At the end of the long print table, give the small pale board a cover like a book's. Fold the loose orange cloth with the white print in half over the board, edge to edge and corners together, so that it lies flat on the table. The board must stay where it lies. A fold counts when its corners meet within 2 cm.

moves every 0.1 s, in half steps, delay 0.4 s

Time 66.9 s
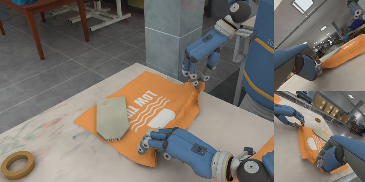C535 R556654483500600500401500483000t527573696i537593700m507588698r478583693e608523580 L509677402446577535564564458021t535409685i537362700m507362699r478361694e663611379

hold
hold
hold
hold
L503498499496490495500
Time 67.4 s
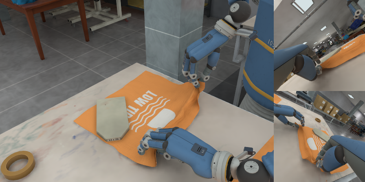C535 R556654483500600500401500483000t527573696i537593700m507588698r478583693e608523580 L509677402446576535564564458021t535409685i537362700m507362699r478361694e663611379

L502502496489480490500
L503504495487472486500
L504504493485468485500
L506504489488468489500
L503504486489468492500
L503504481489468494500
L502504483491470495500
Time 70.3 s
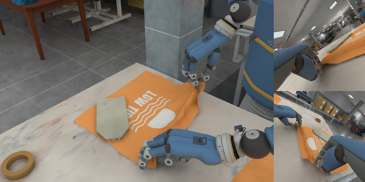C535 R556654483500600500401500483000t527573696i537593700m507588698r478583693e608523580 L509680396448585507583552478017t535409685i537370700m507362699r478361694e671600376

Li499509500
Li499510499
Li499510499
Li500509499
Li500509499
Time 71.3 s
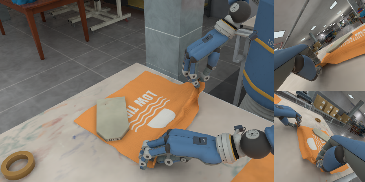C535 R556654483500600500401500483000t527573696i537593700m507588698r478583693e608523580 L509680396448585507583552478009t535410686i539389702m507362699r478361694e671600376

L504498502
Li499511498
hold
Lt500497499
Li499511498
hold
Li500512497
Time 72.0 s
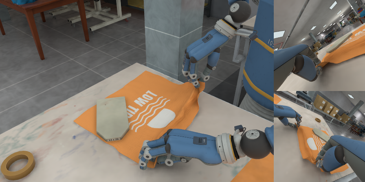C535 R556654483500600500401500483000t527573696i537593700m507588698r478583693e608523580 L509680396448585507583552478010t535412686i539391702m507362699r478361694e671600376

hold
L493484501499502502500
L479462500500506504500i499511498
L465442498498510508500
L457428496500512509500
L454428498500514509500i499512497
L454432501500512509500
L453436503500512509500
L453440507500512509500
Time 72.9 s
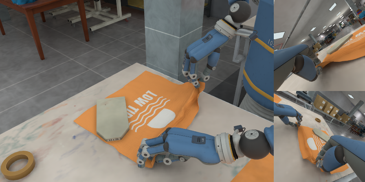C535 R556654483500600500401500483000t527573696i537593700m507588698r478583693e608523580 L507678396447585508581553476010t535412687i539391702m507362699r478361694e669600376

L454442505498512508500
L455442508498512508500
L463450506499508506500
L477466506
hold
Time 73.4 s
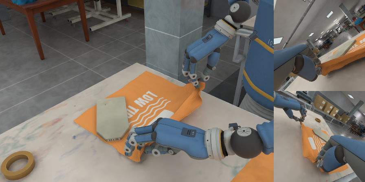C535 R556654483500600500401500483000t527573696i537593700m507588698r478583693e608523580 L498666395444582513576557469010t535412687i538391702m507362699r478361694e662599379

L498490504
hold
hold
L501494503499500502500
hold
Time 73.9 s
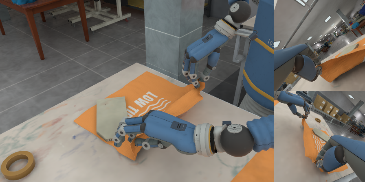C535 R556654483500600500401500483000t527573696i537593700m507588698r478583693e608523580 L490657396442580516572560463010t535412687i538391702m507362699r478361694e655598382

hold
hold
hold
hold
hold
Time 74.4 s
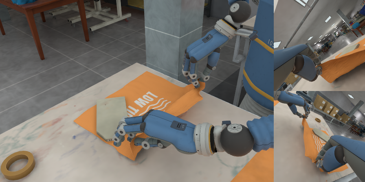C535 R556654483500600500401500483000t527573696i537593700m507588698r478583693e608523580 L490657396441579516571560464010t535412687i538391702m507362699r478361694e655598382

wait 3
R497480528495506502500 L493480517500502500500
R491464552490512502500 L482464531499504502500
R487450577487518504500 L471448546496504503500
R484444586485520503500e516460565 L468440553495504502500
R486444587486522502500e518462564 L468440553495504502500
R485444585486522502500 L468440553
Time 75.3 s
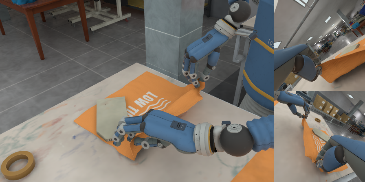C535 R556653484499600499401499484000t528573696i537593700m507588698r478583693e609523580 L489656397441579516571560463010t535412687i538391702m507362699r478361694e655598382

R476450585486522502500 L468450553496502503500
R469458585484520501500 L464454560497500505500
R463464584484520501500 L461460565497500505500
R460466585482520500500 L459462569497500505500
R460466585482520500500 L462462568497500505500
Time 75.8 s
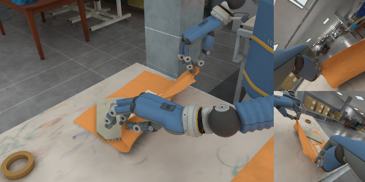C535 R553644498497599489400496496000t528573696i537593700m507588698r478583693e614513594 L484647405441579516569560460010t534412687i538391702m507362699r478361694e649592385

R460468581484518501500 L464464565495500504500
R473474560 L475472548
R486484536496508500500
R495492513
hold
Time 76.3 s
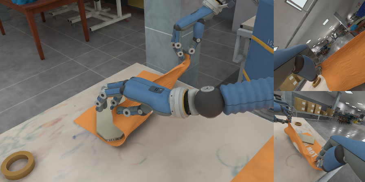C535 R546637513494597477401496510000t528573696i537593700m507588698r478583693e615508610 L476640417439578515568561458010t534412687i538391702m507362699r478361694e643588389

hold
hold
hold
hold
hold
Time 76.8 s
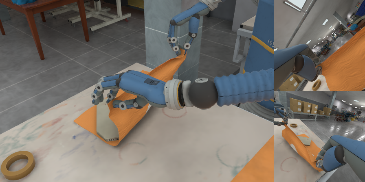C535 R542634519493596473401497516000t528573696i537593700m507588698r478583693e616507617 L472637423438577514567561457010t534412687i538391702m507362699r478361694e640586392

L503494504
R503498504
hold
hold
hold
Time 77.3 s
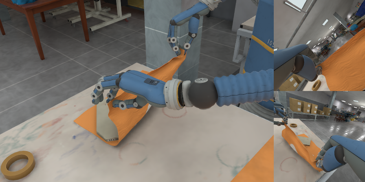C535 R542634520493596473401497516000t528573696i537593700m507588698r478583693e616507617 L472637423438577514567561457010t534412687i538391702m507362699r478361694e640586392

hold
hold
hold
hold
hold
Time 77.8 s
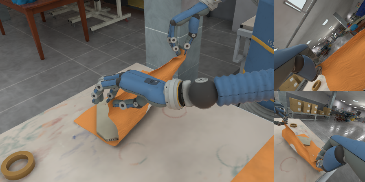C535 R542634520493596473401497516000t528573696i537593700m507588698r478583693e616507617 L472637423438577514567561457010t534412687i538391702m507362699r478361694e640586392

hold
R489506512499514497500e488508480 L488502514502498501500
R476514524497528494500e482514470 L474508527502496501500
R464524533498540490500 L463516540502494501500
R458526537497544489500 L459518544501494503500
R459528539497544489500 L459518544501494503500
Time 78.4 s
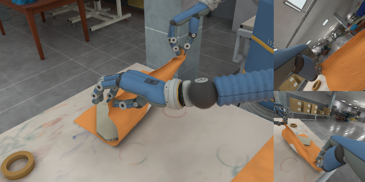C535 R542634520493596473401497516000t528573696i537593700m507588698r478583693e616507617 L472637423438577514567561457010t534412687i538391702m507362699r478361694e640586391

R460526538498544490500 L459514544500494504500
R460526538498546490500 L460514542500494504500
R460528538498546490500 L461518545500494504500
R458532537500546491500 L459524544501492503500
R459538535502546492500 L460534542501492503500
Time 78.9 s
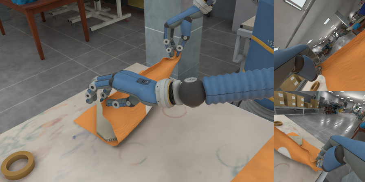C535 R534639525492596473409504541000t528573696i537594700m507588698r478583693e613510612 L465640430437577513568562461010t534412687i538391702m507362699r478361694e634589395

R460540533504546493500 L460540542503490504500
R460542533505548491500 L463544541502490505500
R461544531505546491500e450556444 L463546541502490505500
R461542531504546493500 L461544540502490505500
R460544533504546493500 L460544542502490505500
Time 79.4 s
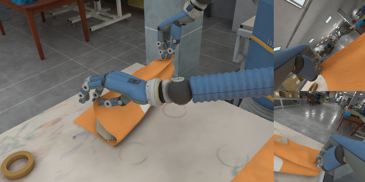C535 R526646532491596475426510567000t528573696i537594700m507588698r478583693e606515607 L456646437436576511569563464010t534412687i538391702m507362699r478361694e627593401

R461542531504546493500 L463544541503490504500
R465542529504546493500 L467542537501492503500
R471540525504544493500 L473540531501492503500
R475538521504544493500 L476538528501494503500
R477536522505542494500 L479538523501492503500
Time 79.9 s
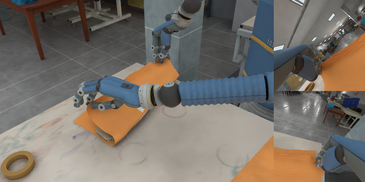C535 R519654538490598480449512585000t528573696i537594700m507588698r478583693e598524598 L449654444434574508569565469010t534413687i538391702m507362699r478361694e620604406

R475538521505542494500 L480538526
R477538522505542494500 L479540523499492502500
R475538521504544493500 L478540525
R478536520504540493500e456590463 L481536524501494503500
R484526517502530496500 L486526518501494503500
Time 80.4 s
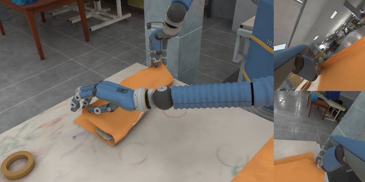C535 R512663543490599487481511597000t528573696i537594700m507588698r478583693e589535591 L442664450433574505570566473010t534413687i538391702m507362699r478361694e615613413

hold
hold
hold
hold
hold
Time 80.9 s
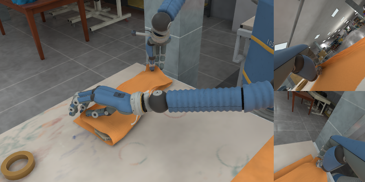C535 R507670546493599492507508599000t528573696i537594700m507588698r478583693e582549585 L438672454432573503571567476010t534413687i538391702m507362699r478361694e612622419

hold
hold
hold
hold
hold
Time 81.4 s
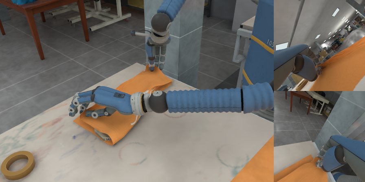C535 R507670547492599492509509599000t528573696i537594700m507588698r478583693e582549585 L438672454431573502570567477010t534413687i538391702m507362699r478361694e612624419

hold
R515470492499486502500 L514474491498502499500
R530444482498472504500 L525454482498506499500
R543416470498460508500 L537432472
R549404467497454510500 L543426466498508499500
R550404465498454508500e552424521 L544426467498508499500
R546408468496454507500e551430524 L541430465499510497500
R543412470497454505500e549438528 L538438466499508497500
R540416471497454505500e544444532 L536448469499508497500
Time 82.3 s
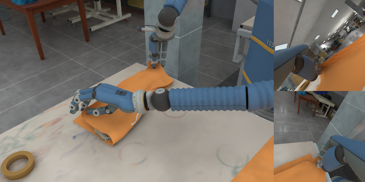C535 R511663543490599490494510599000t528573696i537593700m507588698r478583693e586542586 L441666451431573503570567475010t534413687i538391702m507362699r478361694e614619415

R538418475497454505500e540450537 L534456470499506497500
R535420476497454505500e536454539 L533458472499506497500
R535422476499454506500 L532458474499506497500
R535422476499454506500 L532460474499506497500
R535422476499456506500 L532460474499506497500
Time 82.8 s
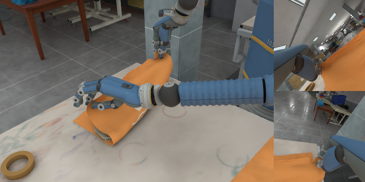C535 R519646537489598485463510592000t527574696i537593700m507588698r478583693e598525593 L449655445432573507569566470010t534413687i538391702m507362699r478361694e620607406

R534420477496456507500 L532460474499506497500
R534420477496454507500 L532460474499506497500
R534422477497454505500 L531460476499506497500
R534422477499454506500e521480559 L533460476497506496500
R532426478499456506500e517484554 L531462476497506496500
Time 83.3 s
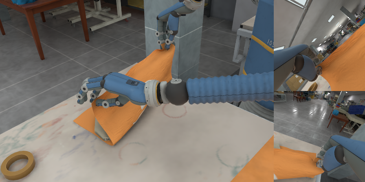C535 R525631531489598481436508576000t526574696i537592700m507588698r478583693e608515602 L454647440433574509568565467010t534413687i538391702m507362699r478361694e625599401

R524444483497468505500 L524470481
hold
R507484499
hold
hold
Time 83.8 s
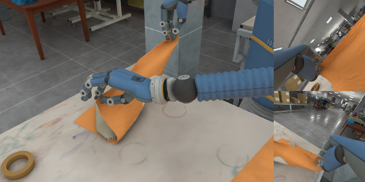C535 R532617526491597477415505553000t525575696i537592700m507589698r478583693e615508614 L460641434435575511568564464010t534413687i538391702m507362699r478361694e630592398

hold
hold
hold
hold
L502496501
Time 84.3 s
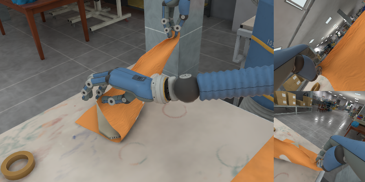C535 R533614525492597475413505549000t525575696i537592700m507589698r478583693e616507618 L461640433435576511568563463010t534413687i538391702m507362699r478361694e631590397

hold
hold
hold
hold
hold
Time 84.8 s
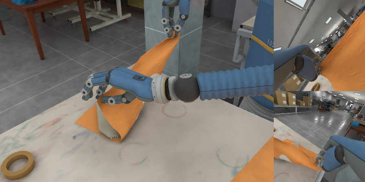C535 R533614525492597475413505549000t525575696i537592700m507589698r478583693e616507618 L461640433435576511568563463010t534413687i538391702m507362699r478361694e632590397

hold
hold
hold
hold
hold
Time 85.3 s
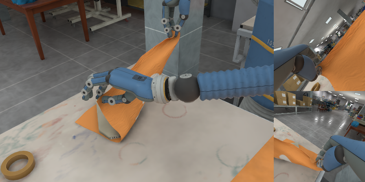C535 R533614525492597475413505549000t525575696i537592700m507589698r478583693e616507618 L461640433435576511568563463010t534413687i538391702m507362699r478361694e632590397

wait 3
R506500501500498500500 L504496502
R520518488500494500500 L513496493500502500500
R537540472500490500500 L520496483e501502498
R554558458501486503500 L529498475499504497500e510498494
R561566453501484503500 L534498470499504497500e509500491
R555564459501484503500 L534498470499506497500e511502492
R546558468499486502500 L534498470
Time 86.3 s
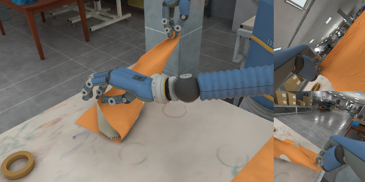C535 R533615524492597475413505548000t525575696i537592700m507589698r478583693e616507618 L462640433436576511568563463010t534413687i538391702m507362699r478361694e632590397

R537554477499488502500 L533498472499504497500
R535552480499490502500 L533498472499506497500
R534552482501490503500 L534498470
R533548481501490503500 L532498469499504497500
R525536486501492503500 L525498479
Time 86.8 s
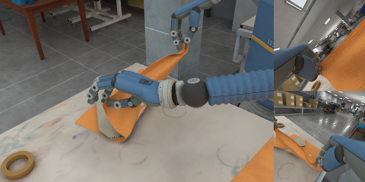C535 R543627516492597475408503540000t525575696i537592700m507589698r478583693e617507610 L467640427436576513567563461010t534413687i538391702m507362699r478361694e637589394

L515496490498502499500
hold
hold
hold
hold
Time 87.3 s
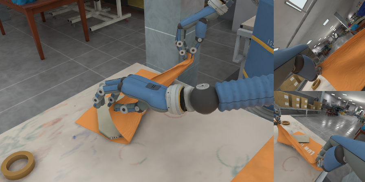C535 R549637512492596475406501534000t525575696i537592700m507589698r478583693e618508603 L473640422438577514567562458010t534413687i538391702m507362699r478361694e641588390

hold
hold
hold
hold
hold
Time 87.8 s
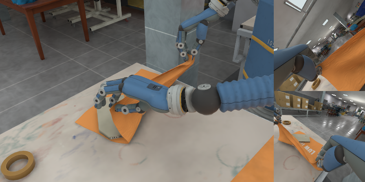C535 R549638511492596475406501533000t524575696i537592700m507589698r478583693e618509603 L474640421438577514567561458010t534413687i538391702m507362699r478361694e642588390

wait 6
R481502524497514496500e483510493 L485502519500498500500
R458506546497528494500 L467506537502496501500
R437512564494540490500 L452512554502492501500
R430514574494546490500 L444514559501490503500
R429514576494548490500 L445512562502490505500
